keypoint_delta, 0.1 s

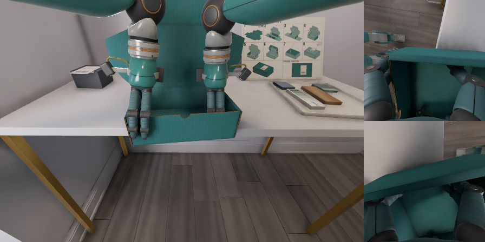R 89 222 360, 6 100 -1, -8 -1 -100, 70, tips 0 -44 145, 12 43 146, -12 44 146. L -97 202 297, -14 98 -13, -10 11 99, 90, tips 0 54 145, 12 -53 146, -12 -53 147. Base. Head 0 34. Camera 241, 0 56 83, 100 0 0

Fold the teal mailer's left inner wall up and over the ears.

R503516495506497509506500500t500500500i500501500m500508503 L501501501501499495500500504t500500500i500500500m500500500 B500500500 E500500
